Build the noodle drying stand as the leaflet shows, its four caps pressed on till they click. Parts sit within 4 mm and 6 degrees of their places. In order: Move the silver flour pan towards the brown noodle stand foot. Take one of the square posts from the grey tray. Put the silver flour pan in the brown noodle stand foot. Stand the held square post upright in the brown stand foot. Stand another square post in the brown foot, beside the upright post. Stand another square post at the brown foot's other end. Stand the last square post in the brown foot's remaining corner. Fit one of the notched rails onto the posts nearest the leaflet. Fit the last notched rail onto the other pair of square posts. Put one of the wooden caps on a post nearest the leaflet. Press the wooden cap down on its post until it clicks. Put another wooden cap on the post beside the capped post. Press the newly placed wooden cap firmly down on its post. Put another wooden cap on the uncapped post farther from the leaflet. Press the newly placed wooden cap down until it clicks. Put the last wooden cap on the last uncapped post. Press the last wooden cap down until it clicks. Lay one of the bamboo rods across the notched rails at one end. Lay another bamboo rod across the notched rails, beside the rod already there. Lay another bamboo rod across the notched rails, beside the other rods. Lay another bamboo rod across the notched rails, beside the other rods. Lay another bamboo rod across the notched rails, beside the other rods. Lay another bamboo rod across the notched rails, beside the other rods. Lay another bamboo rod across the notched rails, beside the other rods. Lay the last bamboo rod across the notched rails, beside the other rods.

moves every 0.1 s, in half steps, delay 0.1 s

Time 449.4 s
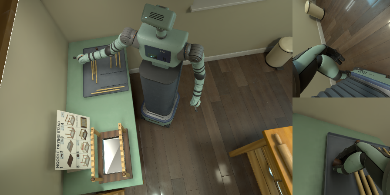C565 R326870527465593514538500593019t513525605i519553606m503561605e403809499 L587937425461591510420472447030t513482604i517439605m503440605e586825444

hold
hold
R502496500
R502490500
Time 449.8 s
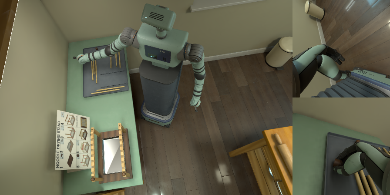C565 R326870527465593514538500593019t512525604i518552606m503561605e403809499 L587936425461591510420472447030t513482604i517439605m503440605e586825444

R500478500t501502500i500500499
R500464498t501503501
R502452498t502505501i499499499
R504448500t502507500i499497499
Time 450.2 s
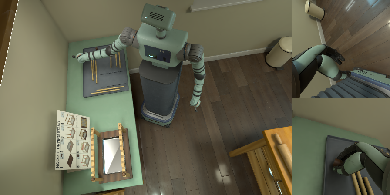C565 R325865527465593514538500593020t512525605i518554605m503561605e405810500 L587936425461592510420472447030t513482604i517439605m503440605e586825444

R502466500502500500500t502508499i499494500e505500508
Rt502508497i500492499
R500496500
hold
